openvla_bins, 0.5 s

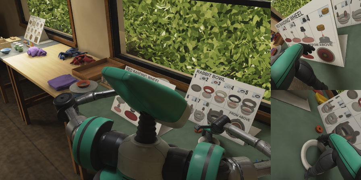R 369 270 1403, 5 88 48, -7 -48 88, 96, tips 15 -9 124, 21 109 123, 4 108 124, -13 106 121, -28 103 103. L 52 112 1420, 6 88 47, -17 47 -87, 96, tips 15 17 121, 21 -110 122, 4 -110 124, -13 -111 119, -28 -107 101. Base. Camera 1713, -6 -89 -45

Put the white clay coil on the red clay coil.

127 113 119 128 128 128 234 127 129 128 128 126 129 129 126 129 128 129 128 128 126 129 128 128 128 128 128 128 255 128 128 128 128 128 128 128 128 128 128 128 128 128 128 128 128 128 128
